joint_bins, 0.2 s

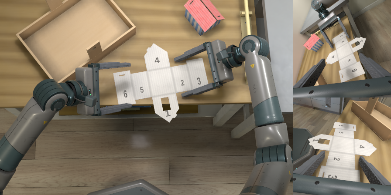R joints 14 32 0 78 -99 94 -88, 543 -325 634, 6 76 -64, 100 -8 0, 113. L joints 31 14 -49 104 -123 66 -58, 531 -133 737, 10 -76 -64, -89 22 -40, 113. Torso joints 637. Camera 194 -102 1893, 24 -7 -97, -26 -97 1

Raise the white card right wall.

128 128 128 128 128 128 127 169 128 128 128 128 128 128 128 225 128
